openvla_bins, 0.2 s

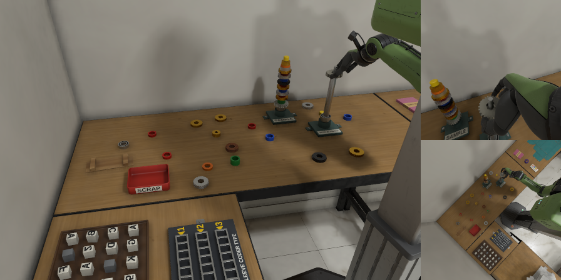R 446 -241 1181, -50 54 67, 44 -51 74, 33, tips 17 16 120, 15 83 120, 6 45 63, -10 43 56. Base. Camera 704, -2 -83 -56

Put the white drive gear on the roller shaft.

128 145 140 128 127 127 47 128 128 128 128 128 128 128 128 128 128 128 128 128 128 128
